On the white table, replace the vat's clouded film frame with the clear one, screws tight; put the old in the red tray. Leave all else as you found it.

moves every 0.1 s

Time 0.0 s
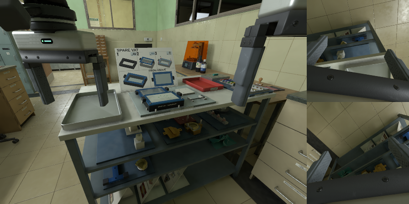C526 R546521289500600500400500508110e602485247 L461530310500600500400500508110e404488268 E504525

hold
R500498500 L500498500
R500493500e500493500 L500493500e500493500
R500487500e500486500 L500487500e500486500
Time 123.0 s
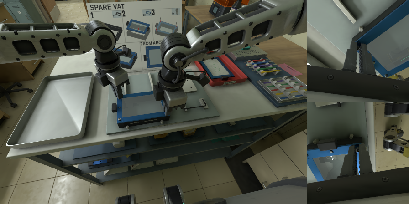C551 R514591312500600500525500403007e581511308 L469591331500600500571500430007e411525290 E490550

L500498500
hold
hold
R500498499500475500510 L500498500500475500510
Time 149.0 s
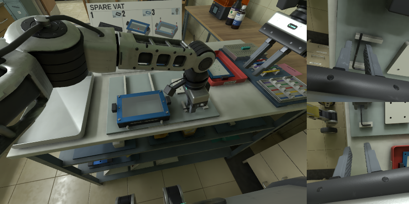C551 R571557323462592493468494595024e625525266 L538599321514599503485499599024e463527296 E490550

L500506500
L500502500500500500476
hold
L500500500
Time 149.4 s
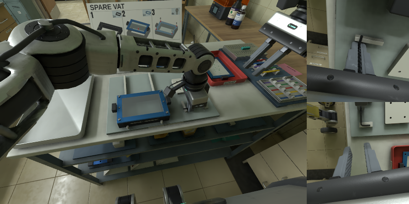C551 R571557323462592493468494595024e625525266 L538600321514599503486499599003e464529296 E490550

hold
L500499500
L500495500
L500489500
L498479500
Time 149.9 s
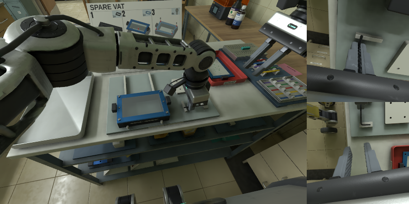C551 R571557323462592493468494595024e625525266 L538597321514599503486499599003e463527296 E490550

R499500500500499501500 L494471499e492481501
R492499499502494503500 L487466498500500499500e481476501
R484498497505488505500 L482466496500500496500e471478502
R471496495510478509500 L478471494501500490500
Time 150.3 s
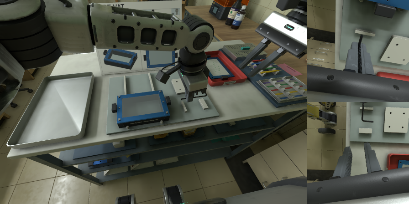C551 R566557323457590493457486589024e625525266 L532583320519598503486499599003e455519297 E490550

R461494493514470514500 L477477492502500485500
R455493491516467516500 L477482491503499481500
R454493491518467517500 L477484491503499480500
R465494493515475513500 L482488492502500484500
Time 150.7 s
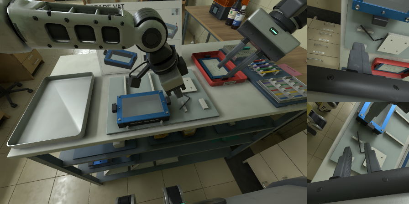C551 R550555320443582490430458558024e624525269 L523575317542591508484499599000e430518296 E490550

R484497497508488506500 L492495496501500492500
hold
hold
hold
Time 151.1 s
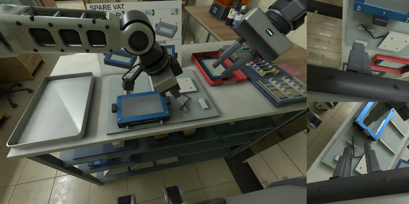C551 R546554319440580490427451547024e624525270 L521574316548587509484499599000e424520295 E490550

hold
R507500501500500500500 L502502501497496503514
R515500503 L504505503494490506500
R525500505 L507509505491483511500
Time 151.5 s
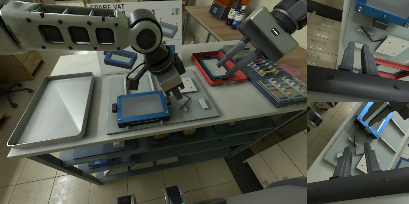C551 R550554320440580490427451547024e624525269 L522576317542591508474504597014e428519295 E490550

R531500505 L508512507488476515500
R528500505 L509513508488473517500
R519500504 L509513508489472517500
R509500502 L508513508492473517500e550497499
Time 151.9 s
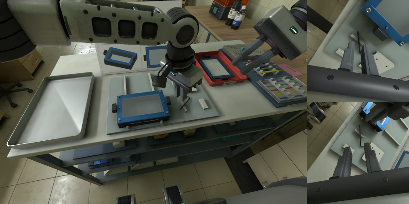C551 R560554322440579490427451547024e626527265 L526581320515599503437508577014e446516297 E490550

L508514507494475516500e547500496
L508519505497482511500e536506496
L507524504498489506500
L505521503
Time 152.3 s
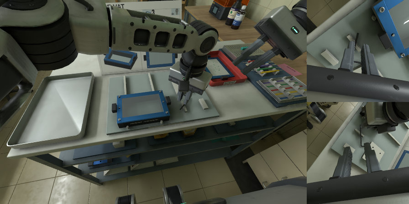C551 R560554322440580490427451547024e626527265 L528588322501600500420501561014e463519296 E490550

L504515501500499501500
L502508500
hold
hold
hold
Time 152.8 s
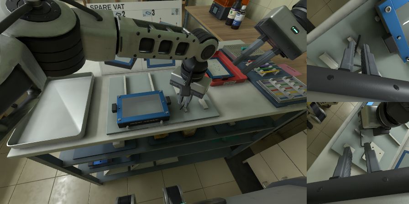C551 R560554322440580490427451547024e626527265 L530593322500600500420500560014e465521295 E490550

L500501500
L500503500
L500505500
L500506500
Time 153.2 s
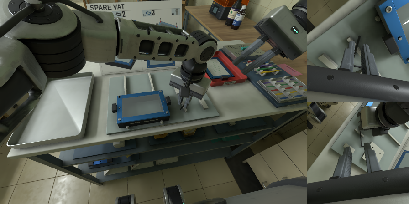C551 R560554322440580490427451547024e626527265 L530594322500600500420500560014e465522296 E490550

L501506500
L500506500
L500506500
L500506500
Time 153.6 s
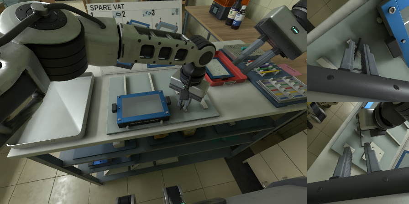C551 R560554322440580490427451547024e626527265 L530597322500600500420500560014e465524296 E490550

L500506500
L500506501
L500504501
L500502500
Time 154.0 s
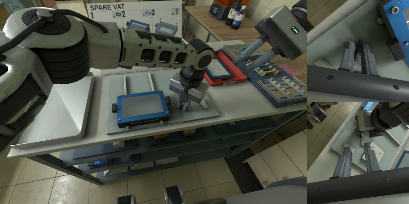C551 R560554322440580490427451547024e626527265 L530599323500600500420500560014e465525296 E490550

hold
hold
L500501500500500500486
hold
L500501500
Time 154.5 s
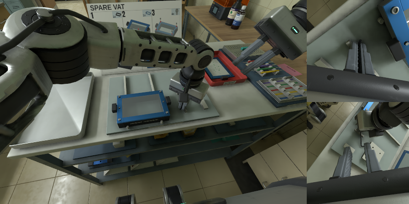C551 R560554322440580490427451547024e626527265 L530599323500600500420500560003e465525296 E490550

hold
L500498500
L500493500
L499485500
L498476499
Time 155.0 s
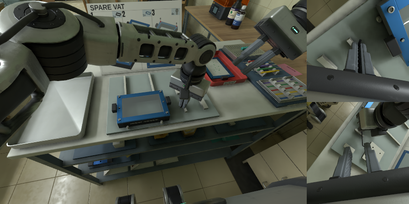C551 R560554322440580490427451547024e626527265 L530596322500600500420500560003e465524296 E490550

L494469499500501499500e490479500
L488465497500502498500e480475500
L484469495502506494500
L484478493503511487500
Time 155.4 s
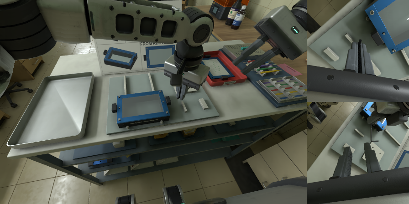C551 R560554322440580490427451547024e626527265 L524581321507600502424504565003e456514296 E490550

R496500499501499501500 L485485492505515482500
R490499498503496502500 L485487492507517480500
R480498496506492505500 L486488491509518480500
R468497494509487508500 L486489491510518480500
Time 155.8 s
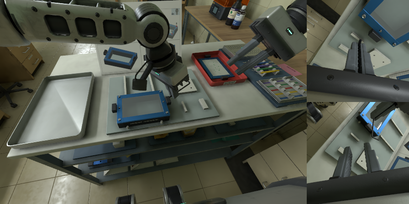C551 R554553321437577490426444537024e626527266 L518575317537593507446515583003e431515296 E490550

R460496493512484510500 L486489491511517481500e450513487
R455495492514483511500 L486488491512516481500e451515483
R455496491514484512500 L486487491514515481500
R457496492514485512500 L485487491515514481500
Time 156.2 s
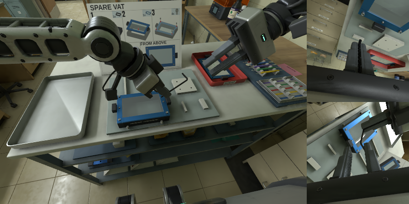C551 R535551317428568488431428506024e623526271 L512570313564576512471509595003e410522289 E490550

R465496494512487510500e493496513 L486489492514512484500
R475497495509491507500 L490492495510509488500
R486498497505495504500 L495495497506505493500
hold
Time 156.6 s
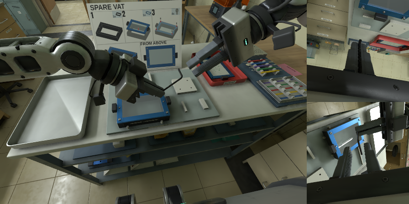C551 R525550315424563486438423489024e621525275 L508566311576563513483500599003e398530281 E490550

hold
hold
hold
R492506499
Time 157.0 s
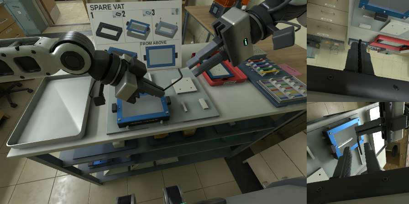C551 R525550316424563487438422490024e621525276 L508567311576563513483500599003e398530281 E490550

R484513497
R477518496501500500500
R474520495
R476519495
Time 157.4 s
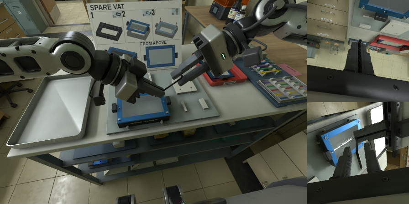C551 R515558314424563487438423489024e618526281 L508567311576563513483500599003e398530281 E490550

R481515496
R490508498
hold
R500500500
R500500500500500500476
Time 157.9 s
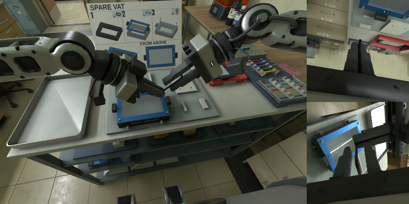C551 R511561313424563487438423489024e616527284 L508567311576563513483500599003e398530281 E490550

hold
hold
hold
hold
hold
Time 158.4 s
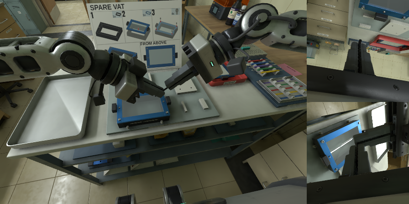C551 R511561313424564487437423489003e616527284 L508566311576564513483500599003e398530281 E490550

L500501500500500500521
hold
hold
hold
L498498500
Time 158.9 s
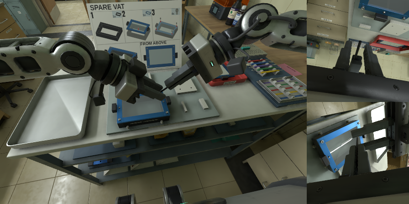C551 R511561313424563487438423489003e616527284 L508567311576564513483500599024e398530281 E490550

L494494499
L485490497
L473488495
R500501502501499498500 L463490493
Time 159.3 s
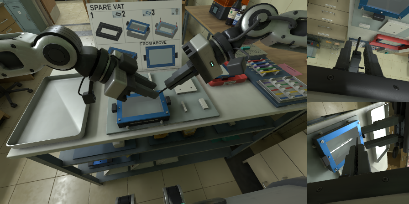C551 R511561313424563487438422489003e616527284 L501563310576564513483500599024e392529276 E490550

R499503505502499495500 L456494492e470502464
R498506510504498491500 L453498492e471502460
R497510515507496486500 L452499491
R497512519508494483500 L451500491
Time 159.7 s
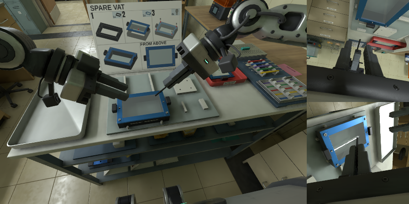C551 R511564316430571488431430484003e611524290 L484562307576564514483500599024e380531259 E490550

R497512520509494481500 L450499491
R497512521509493480500 L450499491
R498511521508493479500e466480523 L450499491
R498511521507493479500e463480521 L451499492
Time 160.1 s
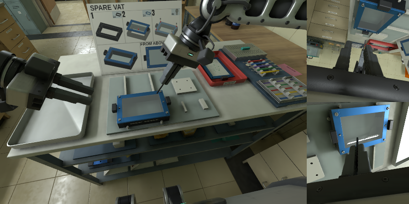C551 R510569326458591492415458467003e598517301 L460561303576563513483500599024e373532240 E490550

R498511521507492480500 L451499491
R498510521506492480500 L451500491
R498509520505492481500 L451499491
R498508516505494484500 L458499493
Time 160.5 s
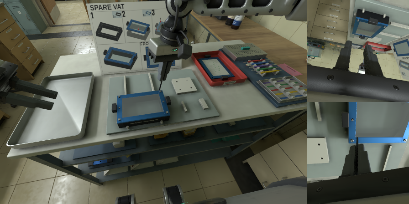C551 R509573335488599497412488455003e582512308 L439560299576563513483500599024e371531225 E490550

R499506512504496488500 L471500495
R500502507502497493500 L484500497
R500501503 L494500499
R500500501500500499500
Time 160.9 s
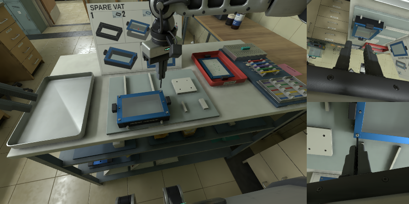C551 R509575339500600500413500450003e575511310 L430560298576563513483500599024e371530221 E490550

hold
hold
R500505499 L500500500
R500510499
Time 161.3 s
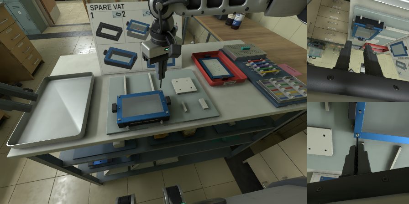C551 R509576339500600500413500451003e574511310 L430560298576564513483500599024e371530221 E490550

R500510499
R500507500
hold
R500501500
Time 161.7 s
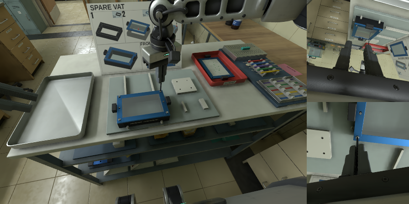C551 R509579338500600500413500451003e574512311 L430560298576564513483500599024e371530221 E490550

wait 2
R500500500
R500501500
R500502500
R500503500500501500500
R500502501500508500500
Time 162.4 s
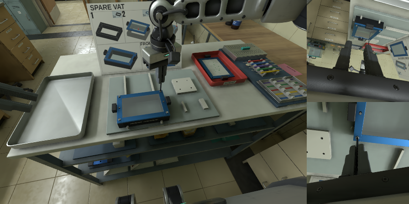C551 R509579338500600500413500451003e574513311 L430560298576564513483500599024e371530221 E490550

R501502501500516500500
R501502501500520500500e500496499
R501502500500520500500
R501502500500520500500
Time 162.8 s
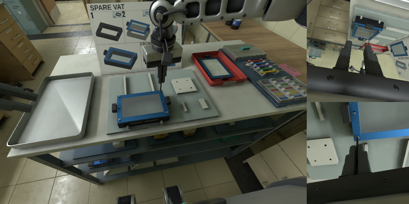C551 R509580339500600500403500475003e574512311 L430560298576564513483500599024e371530221 E490550

R501502500500520500500
R501502500500521500500
R501501500500521500500
R501501500500520500500
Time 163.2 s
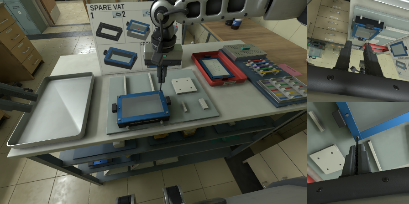C551 R509580339500600500400500505003e574511311 L430560298576564513483500599024e371530221 E490550

R501501500500520500500
R501500500500520500500e499495499
R501500500500520500500
R501500500500520500500
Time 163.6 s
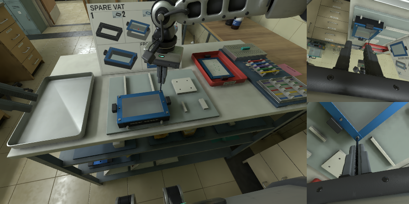C551 R510580339500600500406500534003e574510310 L430560298576564513483500599024e371530221 E490550

R501500500500520500500
R500500500500520500500
R500500500500519500500
R500500500500513500500
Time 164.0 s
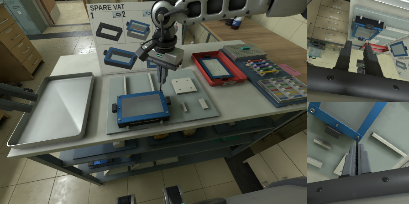C551 R510580339500600500419500559003e574509310 L430561298576564513483500599024e371530221 E490550

hold
hold
R500500500501509500500
R500500499501517500500
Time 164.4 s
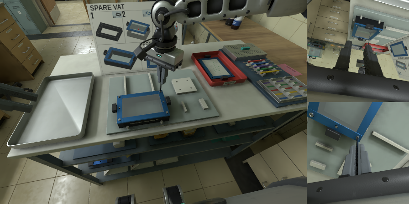C551 R510580338500600500425500566003e574509310 L430561298576564513483500599024e371530221 E490550

R500500500500521500500
R501500500500521501500e499494498
R501500500500521501500
R500500499501522500500
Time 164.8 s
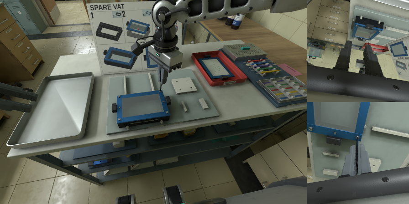C551 R510580338500600500447500585004e574506309 L430560298576564513483500599024e371530221 E490550

R500500499501522500500
R500500500500520500500
R500500500500513500500
hold
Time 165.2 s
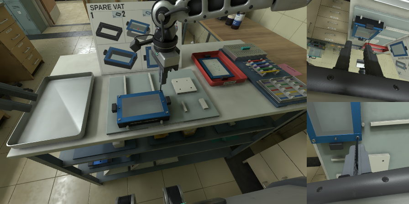C551 R511580338500600499469501595004e573506309 L430560298576564513483500599024e371530221 E490550

hold
R500500501501497501500
R500500501501491501500
R499499501501485500500
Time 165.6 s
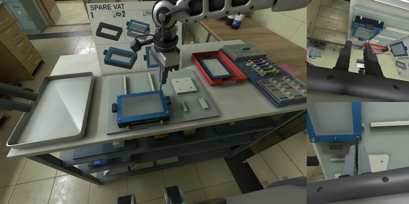C551 R511580338500600500466500594004e574506309 L430560298576564513483500599024e371530221 E490550

R499496501500481500500
R498489499500484500500
R494485495500488500500
R484488485500479500500
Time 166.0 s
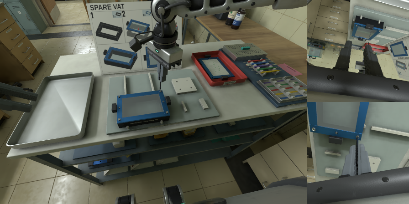C551 R509576337500600500443500582003e574505309 L430560298576564513483500599024e371530221 E490550

R473493476500467500500e483495502
R466498470500460500500e476497504
R463500467500457500500e473501505
R462502466500455500500e470504505
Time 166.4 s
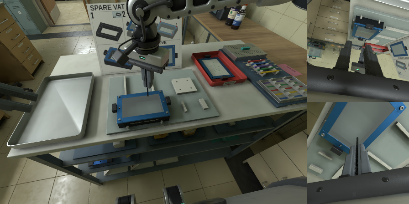C551 R496575326500600500408500540003e565505310 L430560298576564513483500599024e371530221 E490550

R461502466499454500500e467503503
R461501466499454500500e465505502
R463501467500456500500e467507501
R470502473500464501500e471505499
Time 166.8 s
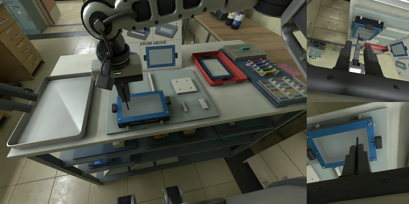C551 R479575311500600500404500473003e550507312 L430561298576564513483500599024e371530221 E490550

R479501481500474501500e479503498
R489500490500486500500
R496500497
hold
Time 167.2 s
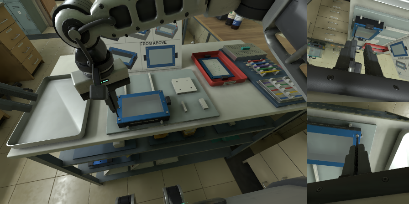C551 R473575306500600500413500450003e544507311 L430560298576564513483500599024e371530221 E490550

hold
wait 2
R501500500
hold
hold
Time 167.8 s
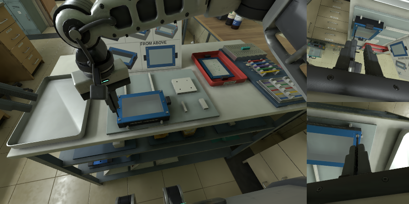C551 R473575306500600500413500450003e544507311 L430560298576564513483500599024e371530221 E490550

hold
R500504501
R500508501
R500509500
R499507500
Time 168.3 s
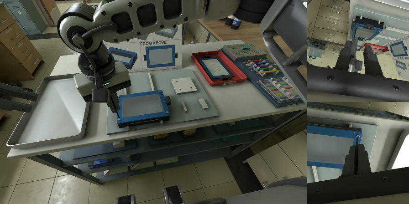C551 R473578306500600500413500450003e544509311 L430560298576564513483500599024e371530221 E490550

hold
R500501500
hold
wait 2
R500501500
